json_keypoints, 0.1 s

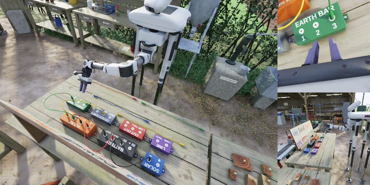R 703 -360 94, 59 2 -81, -13 -98 -12, 26. Base. Camera 1208 311 854, -67 -24 -71, -42 90 9
{"arm": {"points": [632.5, -362.1, 190.9, 706.1, -337.0, 96.7, 700.3, -382.0, 91.2]}, "base": [0.0, 0.0, 0.000]}

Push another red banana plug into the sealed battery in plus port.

{"arm": {"points": [611.4, -316.5, 208.7, 670.1, -285.9, 106.0, 656.9, -328.5, 95.9]}, "base": [0.0, 0.1, 0.000]}
